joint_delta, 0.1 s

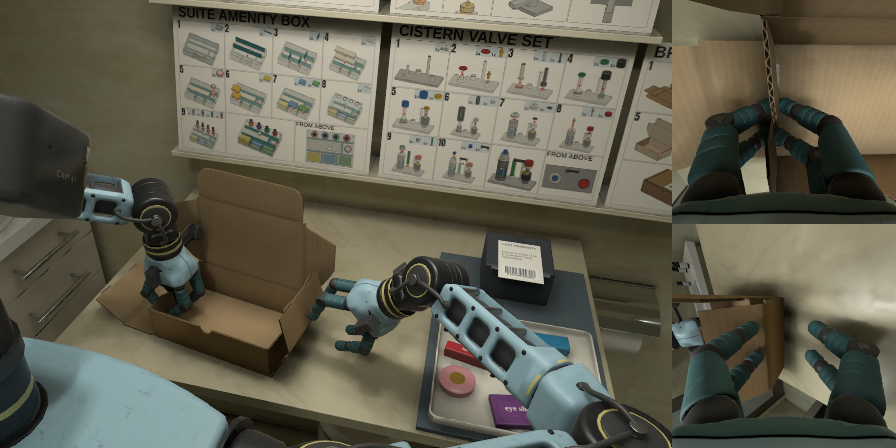R joints 69 64 -76 107 -74 49 -46, 509 -142 65, 25 67 -70, -11 -70 -71, 50, tips 19 -34 131, 19 33 131, -19 33 131, -19 -32 131. L joints 108 31 -122 91 -77 63 -46, 524 137 17, 9 -4 -100, -17 -99 2, 0, tips 19 0 129, 19 -14 129, -19 -21 128, -19 -6 126. Torso joints 653. Base. Camera -146 -289 690, 82 18 -55, 24 -97 2

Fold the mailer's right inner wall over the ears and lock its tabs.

R509500482545376418620503t500498500i500503500m500503500r500494500 L491501499497501491498500t500492496i500512495m500509498r500492495 B500500500
